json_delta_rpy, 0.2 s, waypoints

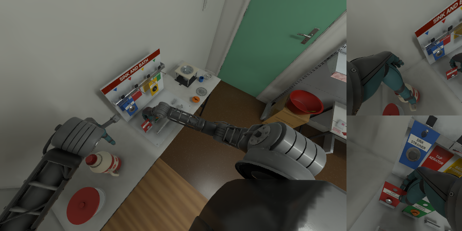R 567 -230 131, 5 17 -98, 100 0 5, 16, tips 16 32 124, 24 62 126, 7 62 126, -10 40 66. L 522 -1 422, 0 0 -100, -100 0 0, 96, tips 15 12 123, 21 -106 124, 4 -106 125, -13 -107 122. Camera 200 -51 872, 29 -37 -88, -79 -61 0

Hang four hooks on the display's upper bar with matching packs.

{"right": {"position": {"x": 2.1, "y": -0.3, "z": 0.0}, "grip": 0.07, "thumb": {"thumb_x": -1.0, "thumb_y": 4.0, "thumb_z": 1.0}, "index": {"index_x": 0.0, "index_y": -6.0, "index_z": 0.0}, "middle": {"middle_x": 0.0, "middle_y": -6.0, "middle_z": 0.0}, "ring": {"ring_x": -0.1, "ring_y": 0.7, "ring_z": -0.7}}}
